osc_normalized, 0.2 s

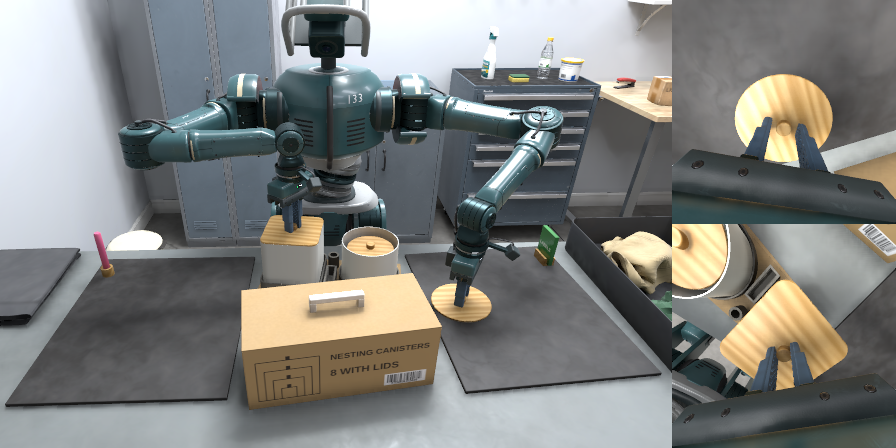R 293 -92 150, 1 0 -100, 78 -62 1, 19. L 427 289 34, 0 0 -100, 86 -51 0, 34. Base. Camera 1255 -32 696, -87 4 -49, 4 100 0

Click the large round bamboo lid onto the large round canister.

[0.002, -0.001, -0.049, 0.010, 0.011, 0.000, 0.83, 0.000, 0.000, -0.002, 0.000, 0.000, 0.000, 0.80, 0.000, 0.000, 0.000]
